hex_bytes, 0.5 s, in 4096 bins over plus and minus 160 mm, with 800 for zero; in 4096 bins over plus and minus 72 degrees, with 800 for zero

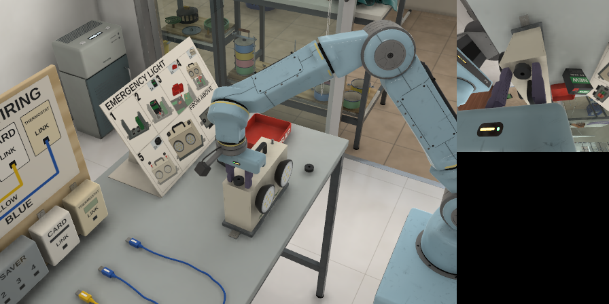R -23 761 825, -1 100 -1, -86 0 51, 36. Camera 928, -3 64 77, 100 4 0

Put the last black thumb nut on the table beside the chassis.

7FF7D97FD800800800CAE
